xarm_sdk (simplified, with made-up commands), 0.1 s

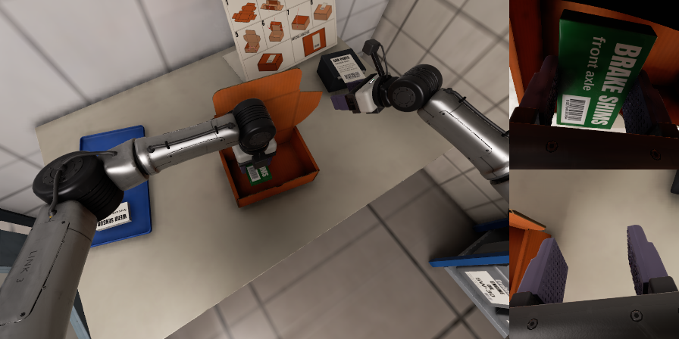R 629 -291 178, 57 42 -71, 60 -80 0, 56. L 496 -34 107, 0 0 -100, 25 -97 0, 57. Base. Head -6 66. Camera 219 -6 677, 41 -4 -91, -11 -99 0
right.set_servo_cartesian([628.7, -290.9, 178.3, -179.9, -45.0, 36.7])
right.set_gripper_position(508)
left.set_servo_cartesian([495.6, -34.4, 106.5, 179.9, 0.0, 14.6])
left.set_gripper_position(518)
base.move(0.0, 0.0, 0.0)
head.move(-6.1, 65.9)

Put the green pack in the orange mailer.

right.set_servo_cartesian([628.8, -290.9, 178.4, -179.9, -45.0, 36.7])
left.set_servo_cartesian([498.6, -34.7, 70.5, 179.9, 0.0, 14.6])
left.set_gripper_position(428)
